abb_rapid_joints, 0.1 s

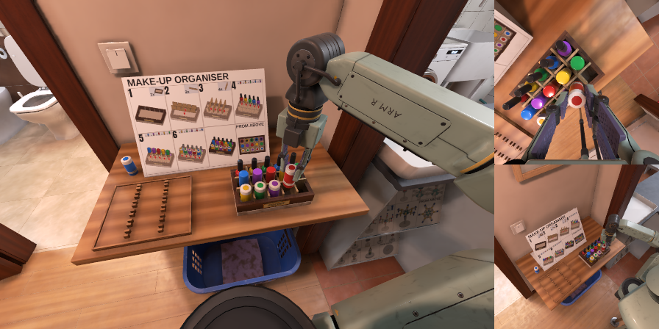R joints 81 109 -65 118 -62 101 78, 583 -105 133, 0 -1 -100, -55 -84 0, 28. Torso joints 543. Base. Camera 238 1 476, 72 1 -70, 1 -100 0
MoveAbsJ [80.8,108.9,-65.4,118.3,-61.5,101.3,77.7], vmax, fine, tool0;
g_MoveTo 27.6;
Set_torso [543.1];
Set_base [0.0,0.0,0.0];

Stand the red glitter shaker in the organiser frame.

MoveAbsJ [81.2,108.3,-66.1,119.3,-62.3,100.6,77.8], vmax, fine, tool0;
g_MoveTo 18.0;
Set_base [-0.1,0.1,0.0];
